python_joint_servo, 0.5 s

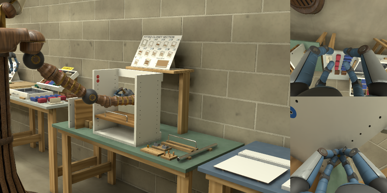R joints 23 49 0 39 90 -105 -2, 837 -268 288, 14 99 0, 99 -14 0, 5, tips 0 -11 178, 12 0 178, 0 13 178, -13 0 178. L joints 104 83 -65 130 96 -102 -21, 423 552 458, 20 -1 -98, -69 71 -14, 50, tips 0 35 179, 35 0 179, 0 -35 179, -35 0 179. Torso joints 346. Base. Camera -1188 -2013 726, 80 58 -16, 59 -81 2
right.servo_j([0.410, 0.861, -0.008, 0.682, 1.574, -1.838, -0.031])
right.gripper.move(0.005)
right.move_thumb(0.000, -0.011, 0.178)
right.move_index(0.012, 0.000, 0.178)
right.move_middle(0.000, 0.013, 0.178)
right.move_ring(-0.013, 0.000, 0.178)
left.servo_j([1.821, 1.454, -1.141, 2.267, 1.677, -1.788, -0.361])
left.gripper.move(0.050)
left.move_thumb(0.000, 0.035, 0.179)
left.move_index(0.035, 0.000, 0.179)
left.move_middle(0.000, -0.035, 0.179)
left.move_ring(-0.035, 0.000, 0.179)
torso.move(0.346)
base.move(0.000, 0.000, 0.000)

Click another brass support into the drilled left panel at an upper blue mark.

right.servo_j([0.412, 0.865, -0.009, 0.675, 1.573, -1.842, -0.034])
right.gripper.move(0.008)
right.move_thumb(0.000, -0.012, 0.178)
right.move_index(0.013, 0.000, 0.178)
right.move_middle(0.000, 0.014, 0.178)
right.move_ring(-0.014, 0.000, 0.178)
left.servo_j([1.821, 1.454, -1.141, 2.268, 1.677, -1.788, -0.360])
left.move_index(0.035, 0.000, 0.178)
left.move_middle(0.000, -0.035, 0.178)
left.move_ring(-0.034, 0.000, 0.179)
base.move(0.000, 0.000, -0.001)
